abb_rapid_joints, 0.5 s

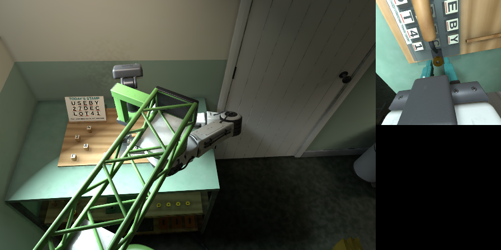R joints 30 77 -114 139 64 -85 -6, 621 188 83, 0 0 -100, 88 47 0, 30. Torso joints 500. Base. Camera -98 -224 1266, 57 21 -79, 41 -91 6
MoveAbsJ [30.3,76.7,-113.6,139.1,63.5,-85.3,-5.6], vmax, fine, tool0;
g_MoveTo 29.5;
Set_torso [499.7];
Set_base [0.0,0.0,0.0];

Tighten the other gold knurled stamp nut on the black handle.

MoveAbsJ [28.4,81.4,-115.6,138.7,64.7,-80.2,-34.4], vmax, fine, tool0;
g_MoveTo 0.0;
